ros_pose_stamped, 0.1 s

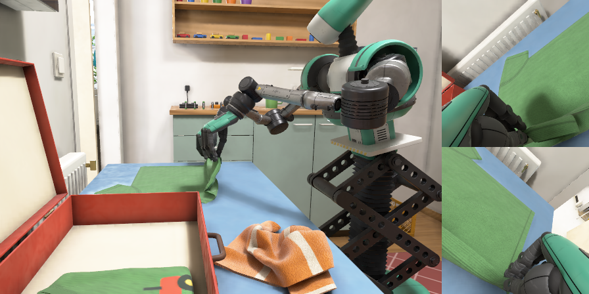R 574 -164 50, -1 0 -100, 100 1 -1, 0, tips 16 38 125, 22 52 126, 6 50 125, -12 47 122, -28 49 109. L 579 153 109, 0 0 -100, -100 -1 0, 0, tips 16 -39 126, 22 -52 126, 4 -48 126, -12 -47 122, -27 -49 109. Base. Camera 686 1139 304, -12 -98 -17, -99 13 1
right_pose: {position: {x: 0.5742, y: -0.1635, z: 0.0497}, orientation: {x: -0.705, y: -0.710, z: 0.003, w: 0.002}}
right_gripper: {position: 0.0000}
right_thumb: {thumb_x: 0.0162, thumb_y: 0.0382, thumb_z: 0.1253}
right_index: {index_x: 0.0220, index_y: 0.0516, index_z: 0.1261}
right_middle: {middle_x: 0.0059, middle_y: 0.0499, middle_z: 0.1254}
right_ring: {ring_x: -0.0124, ring_y: 0.0469, ring_z: 0.1220}
right_little: {little_x: -0.0278, little_y: 0.0485, little_z: 0.1092}
left_pose: {position: {x: 0.5792, y: 0.1528, z: 0.1088}, orientation: {x: -0.710, y: 0.704, z: 0.001, w: 0.002}}
left_gripper: {position: 0.0000}
left_thumb: {thumb_x: 0.0157, thumb_y: -0.0386, thumb_z: 0.1256}
left_index: {index_x: 0.0217, index_y: -0.0520, index_z: 0.1262}
left_middle: {middle_x: 0.0041, middle_y: -0.0478, middle_z: 0.1255}
left_ring: {ring_x: -0.0124, ring_y: -0.0468, ring_z: 0.1220}
left_little: {little_x: -0.0272, little_y: -0.0492, little_z: 0.1092}
base: {forward: 0.0000, left: 0.0000, turn_left: 0.000}

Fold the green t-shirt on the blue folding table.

right_pose: {position: {x: 0.5817, y: -0.1631, z: 0.0480}, orientation: {x: -0.705, y: -0.710, z: 0.002, w: 0.002}}
right_thumb: {thumb_x: 0.0213, thumb_y: 0.0807, thumb_z: 0.1013}
right_index: {index_x: 0.0180, index_y: 0.0263, index_z: 0.1137}
right_middle: {middle_x: 0.0051, middle_y: 0.0384, middle_z: 0.1190}
right_ring: {ring_x: -0.0124, ring_y: 0.0472, ring_z: 0.1220}
right_little: {little_x: -0.0278, little_y: 0.0492, little_z: 0.1092}
left_pose: {position: {x: 0.5959, y: 0.1529, z: 0.0991}, orientation: {x: -0.710, y: 0.704, z: 0.000, w: 0.003}}
left_thumb: {thumb_x: 0.0205, thumb_y: -0.0820, thumb_z: 0.1008}
left_index: {index_x: 0.0183, index_y: -0.0270, index_z: 0.1141}
left_middle: {middle_x: 0.0052, middle_y: -0.0361, middle_z: 0.1188}
left_ring: {ring_x: -0.0124, ring_y: -0.0476, ring_z: 0.1219}
left_little: {little_x: -0.0276, little_y: -0.0495, little_z: 0.1092}
base: {forward: 0.0000, left: 0.0002, turn_left: 0.000}
